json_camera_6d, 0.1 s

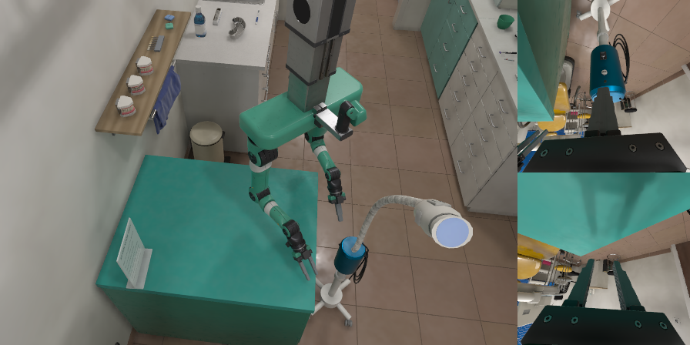R 240 463 1741, 40 89 19, 82 -45 36, 36. L 420 239 1981, 21 95 25, 94 -26 23, 0. Base. Camera 2534, 2 -61 -79
{"right": {"position": [0.240, 0.463, 1.741], "rotation": [-0.411, -0.012, 0.911, 0.817, -0.448, 0.363], "gripper": 0.036}, "left": {"position": [0.420, 0.239, 1.981], "rotation": [-0.278, -0.184, 0.943, 0.938, -0.264, 0.225], "gripper": 0.000}, "base": [0.000, 0.000, 0.000]}

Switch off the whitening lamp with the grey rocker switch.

{"right": {"position": [0.240, 0.463, 1.741], "rotation": [-0.411, -0.013, 0.912, 0.817, -0.448, 0.362], "gripper": 0.036}, "left": {"position": [0.425, 0.290, 2.022], "rotation": [-0.282, -0.184, 0.942, 0.936, -0.268, 0.228], "gripper": 0.000}, "base": [0.000, 0.000, 0.000]}
